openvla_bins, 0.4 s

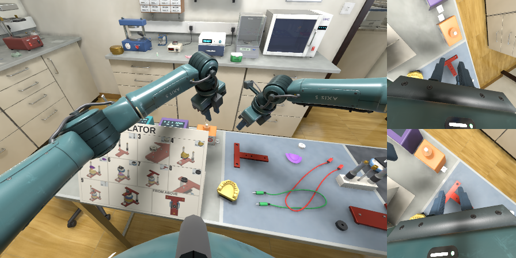R 190 -18 625, -18 42 89, 77 -50 39, 31. L 69 -55 597, 21 51 84, 70 -67 23, 32. Base. Head 0 42. Camera 576, 0 -74 -67

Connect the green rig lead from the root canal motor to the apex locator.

128 128 128 128 128 128 73 128 128 128 128 128 128 73 92 83 116 128 128
